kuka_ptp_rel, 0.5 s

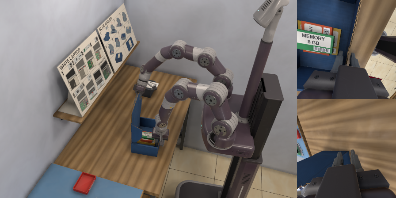R joints 12 46 29 67 44 43 -44, 559 -189 930, 16 45 -88, -1 -89 -45, 28. L joints -22 28 63 75 41 14 -108, 370 28 830, 0 -17 -99, -100 -1 0, 24. Torso joints 778. Base. Camera 272 1290 2174, 11 -77 -62, -98 -18 4

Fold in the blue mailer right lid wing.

R: PTP_REL {A1 -1.64, A2 -0.83, A3 0.98, A4 0.93, A5 1.50, A6 -1.30, A7 -0.50}
L: PTP_REL {A1 0.03, A2 -0.02, A3 0.04, A4 -0.02, A5 0.02, A6 0.01, A7 -0.05}
